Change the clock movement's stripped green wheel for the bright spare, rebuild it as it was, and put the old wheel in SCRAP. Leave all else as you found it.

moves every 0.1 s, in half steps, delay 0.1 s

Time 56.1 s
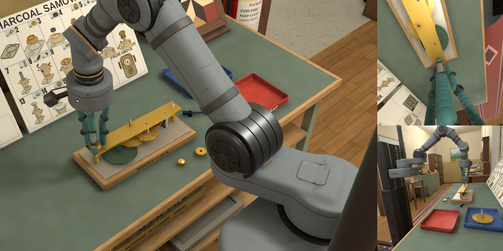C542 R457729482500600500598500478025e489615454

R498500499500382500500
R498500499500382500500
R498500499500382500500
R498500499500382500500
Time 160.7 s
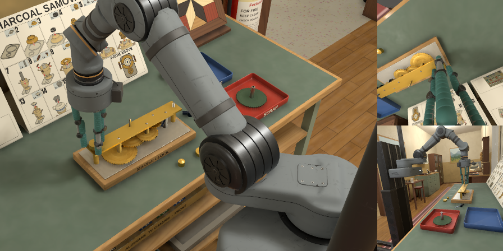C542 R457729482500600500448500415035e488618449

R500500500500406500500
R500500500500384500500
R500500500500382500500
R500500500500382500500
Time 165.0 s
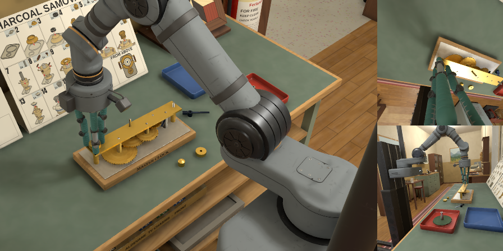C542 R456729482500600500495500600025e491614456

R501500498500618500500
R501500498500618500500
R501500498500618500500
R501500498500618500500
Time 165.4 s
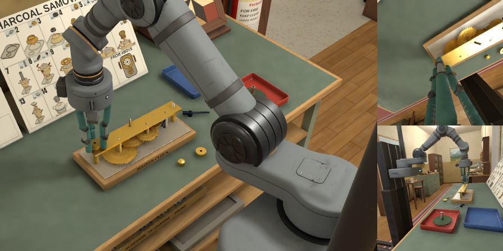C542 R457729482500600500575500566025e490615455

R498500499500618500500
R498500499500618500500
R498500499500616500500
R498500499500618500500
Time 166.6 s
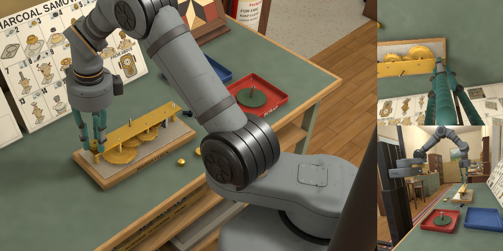C542 R457730481500600500464500407025e488618449

R500500500500524500500
hold
R500500500500492500500
R500500500500450500500
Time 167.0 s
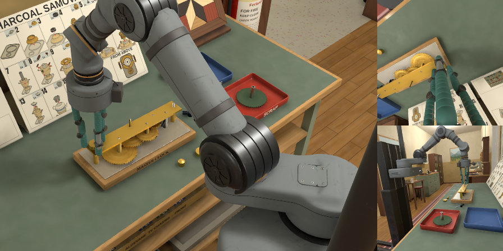C542 R457730481500600500448500415035e488618449

R500500500500406500500
R500500500500386500500
R500500500500382500500
R500500500500382500500
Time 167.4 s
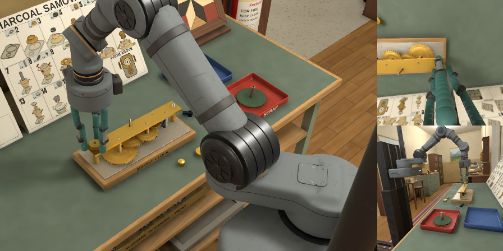C542 R457730481500600500512500401035e488617451

R499500502499382502500
R500500500499382502500
R502500501500382500500
R500500500500382500500
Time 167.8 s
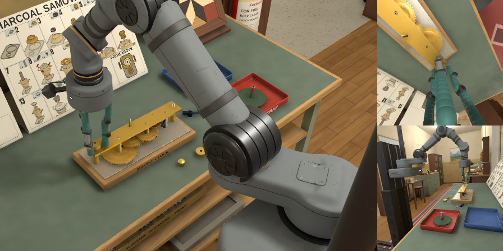C542 R456730481500600500585500448035e489615453

R500500500500382500500
R500500500499384502500
R500500500499384502500
R500500500500382500500
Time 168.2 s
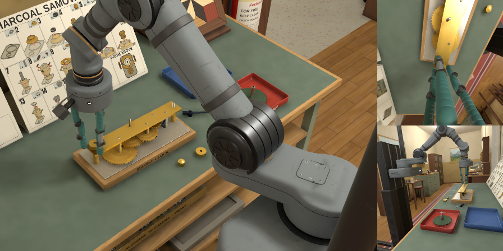C542 R457730481500600500590500543035e490615455

R500500500500382500500
R500500500500382500500
R500500500500382500500
R500500500500382500500
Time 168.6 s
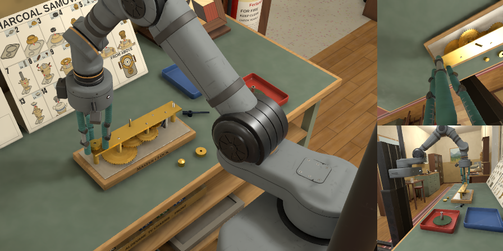C542 R457730481500600501523500597035e491614456

R500500500498384499500
R500500500498382499500
R500500500500382500500
R500500500500382500500
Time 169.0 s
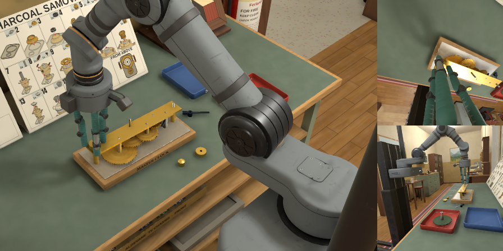C542 R456730481500600500448500585035e492615458

R500500500500382500500
R500500500500382500500
R500500500500390500486
R500500500500432500500
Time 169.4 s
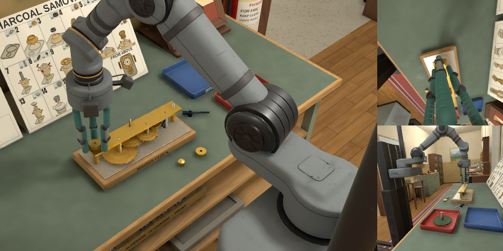C542 R456729481500600500401500514035e493615459

R500500500500476500500
hold
hold
hold
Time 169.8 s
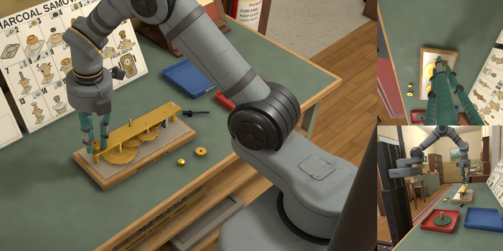C542 R457729482500600500400500494026e493615459

R501500498499510502493
R501500498499550502504
R500500500498594499500e488498492
R498500499498614499500
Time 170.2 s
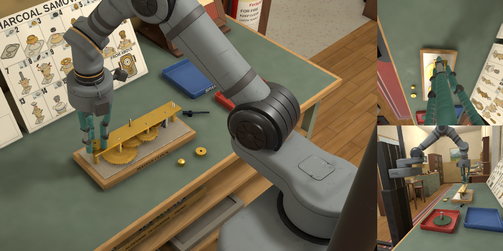C542 R457730482500600500405500530025e492615458

R498500499500618500500
R498500499500618500500
R498500499500616500500
R498500499500616500500
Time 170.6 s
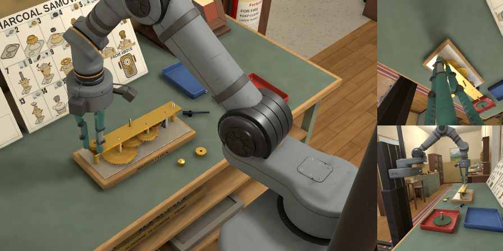C542 R457730482500600500463500593025e491614457

R498500499500618500500
R498500499500618500500
R498500499500618500500
R500500500500618500500
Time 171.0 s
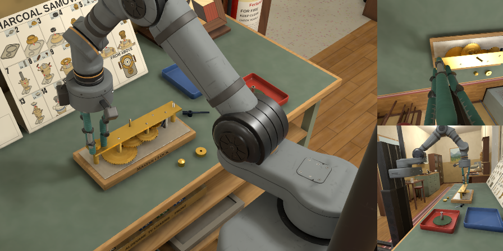C542 R457730481500600500549500587025e490615455

R499500502500618500500
R499500502500618500500
R499500502500618500500
R499500502500618500500
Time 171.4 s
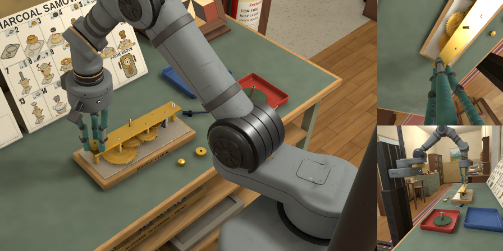C542 R457730481500600500596500528025e489615454

R500500500500618500500
R500500500500618500500
R500500500500618500500
R500500500500618500500
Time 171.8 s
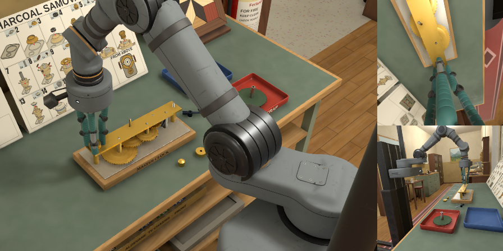C542 R457730481500600500582500443025e488616452

R500500500500618500500
R500500500500618500500
R500500500500616500500
R500500500500618500500
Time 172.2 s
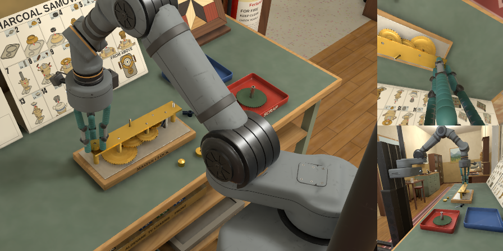C542 R456730481500600500507500400025e488618450

R500500500500610500510
R500500500500568500509
R501500498500524500500
R500500500
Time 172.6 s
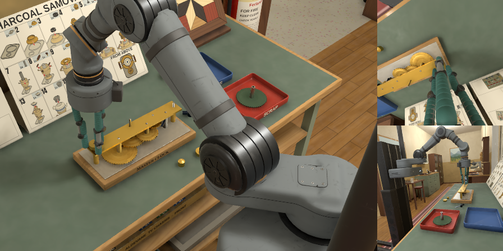C542 R457730481500600500446500416035e488618449

hold
hold
R500500500500450500500
R500500500500402500500
R502500501500384500500
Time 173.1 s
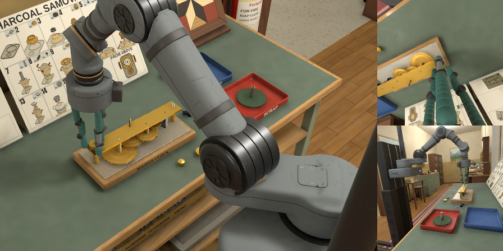C542 R456730481500600500469500405034e488618449

R500500500500382500500
R500500500500382500500
R500500500500382500500
R500500500499382502500
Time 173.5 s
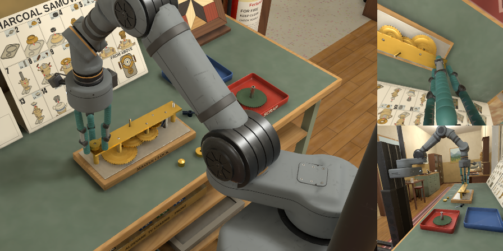C542 R457730481500600500554500416034e488616451

R500500500499382502500
R500500500500382500500
R500500500500382500500
R500500500500384500500
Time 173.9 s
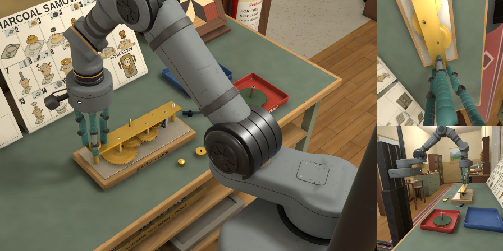C542 R456730481500600500599500490034e489615453

R502500501500384500500
R502500501500382500500
R500500500498382499500
R500500500498382499500
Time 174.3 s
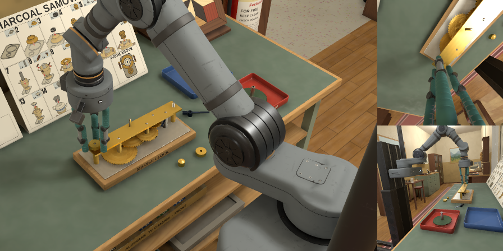C542 R457730481500600500563500578034e490615455

R500500500500382500500
R500500500499382502500
R500500500500382500500
R500500500500384500500
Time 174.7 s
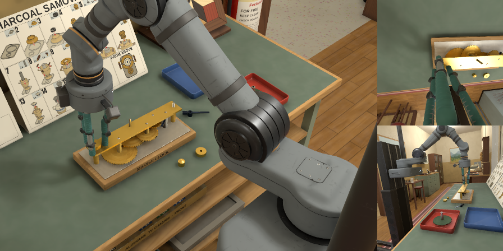C542 R457730482500600500479500598034e491615457

R500500500500384500500
R500500500500382500500
R500500500500382500500
R500500500500382500500
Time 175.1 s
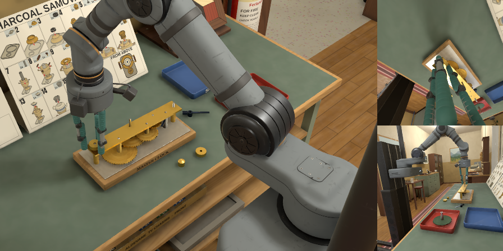C542 R457730481500600500416500555034e493615458

R500500500500390500487
R500500500500432500500
R500500500500476500500
hold
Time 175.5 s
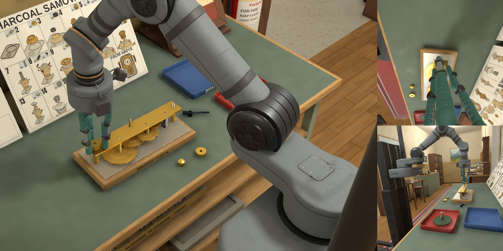C542 R457730481500600500400500494026e493615459

hold
hold
R500500500500508500493
R500500500500550500504
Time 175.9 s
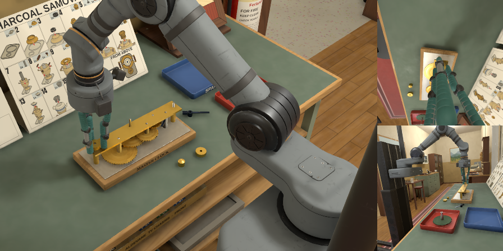C542 R457730481500600500400500496025e493615459

R500500500500594500500
R500500500500614500500
R500500500500618500500
R500500500500618500500
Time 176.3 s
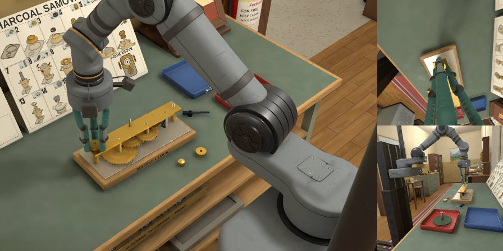C542 R457730481500600501427500568025e492615458

R500500500500618500500
R500500500500618500500
R500500500499618502500e491500489
R500500500499618502500
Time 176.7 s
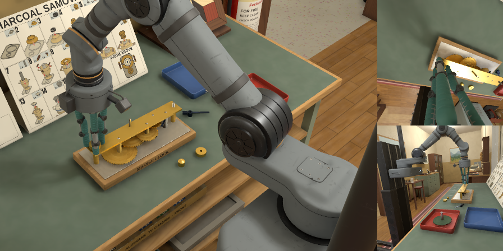C542 R456730481500600500495500600025e490615456

R500500500500618500500
R500500500500618500500
R500500500500618500500
R500500500500618500500
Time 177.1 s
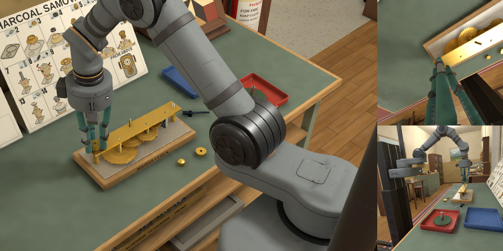C542 R456730482500600500582500558025e489615454

R500500500500618500500
R500500500500618500500
R500500500500618500500
R500500500500616500500
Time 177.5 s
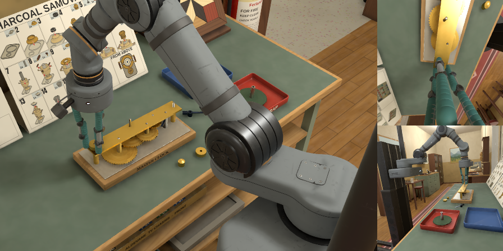C542 R457730482500600500599500483025e489616453

R500500500500618500500
R500500500500618500500
R498500499500618500500
R498500499500618500500
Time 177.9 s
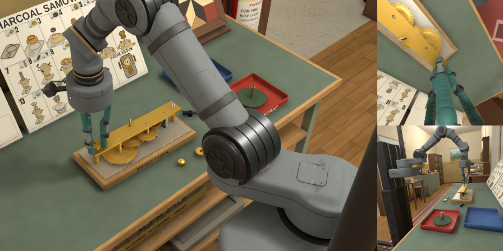C542 R457730482500600500539500408025e488617451

R498500499500618500500
R498500499500618500500
R498500499500610500510
R498500499500568500500
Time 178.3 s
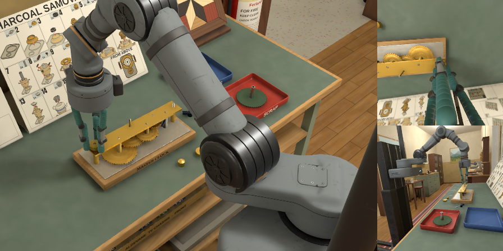C542 R457730481500600500464500407025e488618449

R498500499500524500500
hold
R502500501500490500500
R502500501500450500500
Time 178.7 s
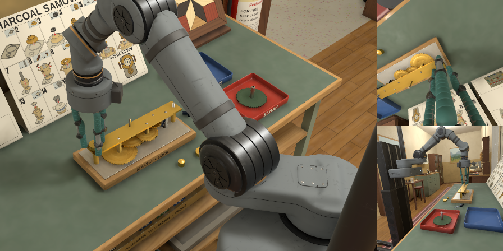C542 R457730481500600500446500416035e488619449

R499500502500406500500
R499500502500386500500
R500500500500382500500
R501500498499382502500
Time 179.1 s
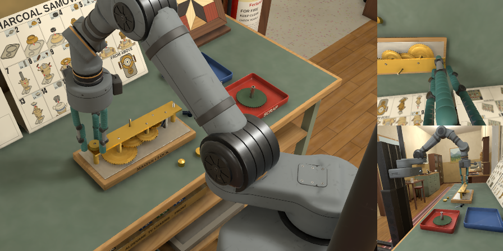C542 R457730482501600500512500401035e488617450

R501500498499382502500
R500500500500382500500
R500500500500382500500
R499500502500382500500
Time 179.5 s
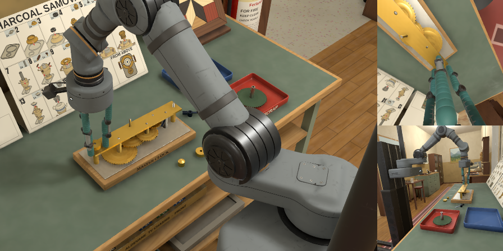C542 R456730481500600500590500457035e489616452

R502500501500382500500
R502500501500382500500
R500500500499382502500
R500500500498382499500
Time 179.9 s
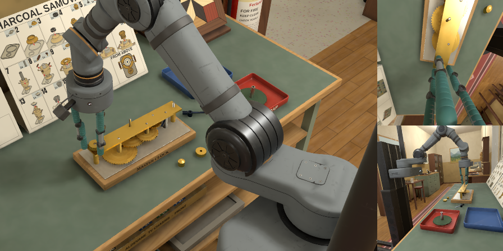C542 R457730482500600501594500534035e489615454

R500500500498382499500
R500500500500382500500
R500500500500382500500
R500500500500382500500
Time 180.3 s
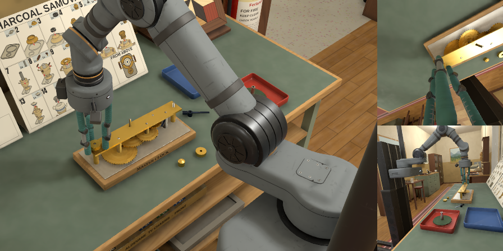C542 R457730481500600501533499594035e490615456

R500500500500382500500
R500500500498382499500
R500500500498382499500
R500500500500382500500
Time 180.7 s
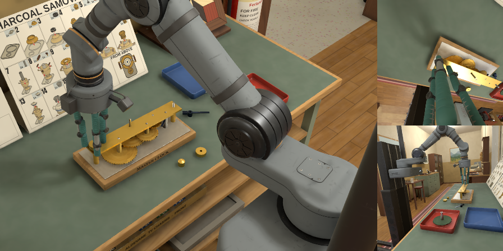C542 R457730482500600500447500585035e491615458

R500500500499382502500
R500500500500382500500
R500500500500390500486
R500500500500430500500
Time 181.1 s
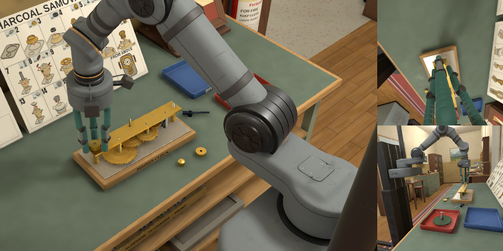C542 R457730482500600500401500513035e493615459

R500500500
hold
hold
hold
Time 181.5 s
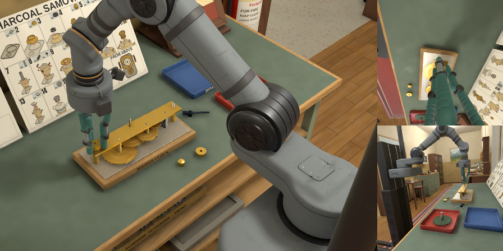C542 R456730481500600500400500492026e493615459

R500500500500500500493
R500500500500500500504
hold
hold
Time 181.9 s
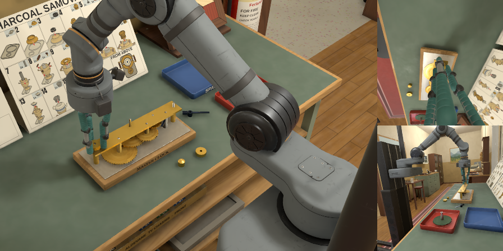C542 R456730481500600500400500492025e493615459

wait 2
R500500500500546500500
R500500500500592500500
R500500500500608500500
R500500500500610500500
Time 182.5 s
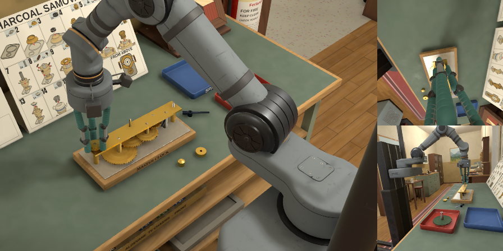C542 R456730481500600500411500545025e492615458

R500500500500610500500
R500500500500610500500
R500500500500610500500
R500500500500610500500
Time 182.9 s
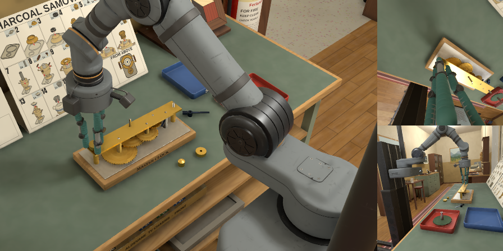C542 R456730482500600500483500599025e491615457

R501500498500610500500
R501500498500610500500
R501500498500610500500
R501500498500610500500e492500487
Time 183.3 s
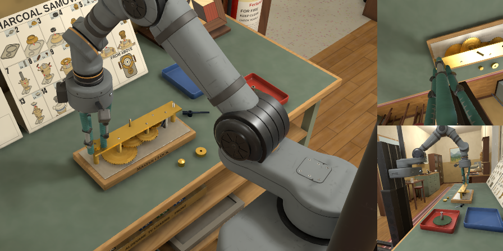C542 R457730482500600500553500585025e490615456

R500500500500610500500
R498500499500610500500
R498500499500610500500
R498500499500610500500
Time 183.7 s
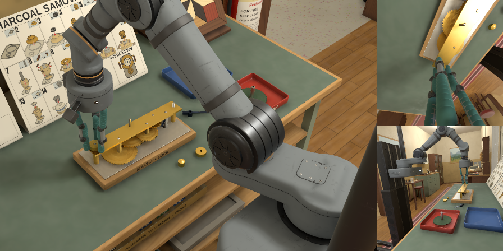C542 R457730482500600500598500518025e489615454

R498500499500610500500
R498500499500610500500
R498500499500610500500
R498500499500608500500
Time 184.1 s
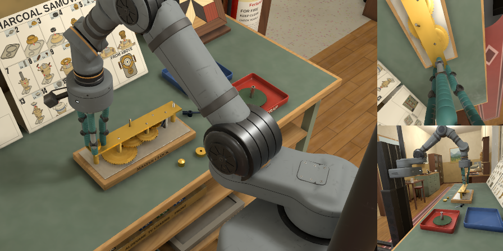C542 R457730481500600500580500439025e488616452

R498500499500598500500
R498500499500586500500
R497498501500574500500
R499498502500558500500
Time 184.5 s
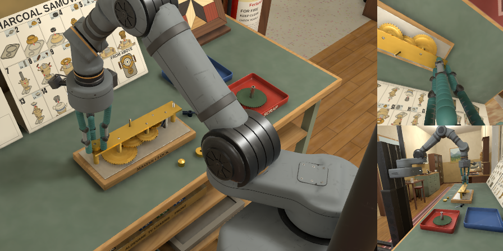C542 R457730481500600500521500402025e488617451

R499498502500534500500
hold
hold
R499498502502502501516
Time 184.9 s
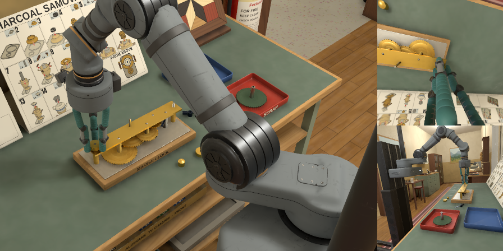C542 R457730481500600500512500401025e488617450

hold
R499496502
R501496498
R501484498
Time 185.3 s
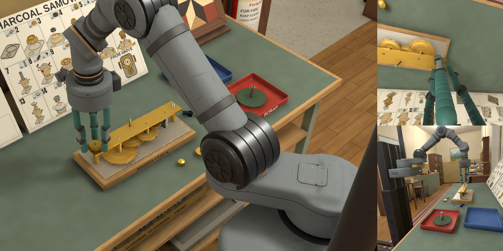C542 R456729482500600501511501401041e488617450

R503470499500496500500
R516464506500480500500
R535466509498464499500
R561482517498456499500
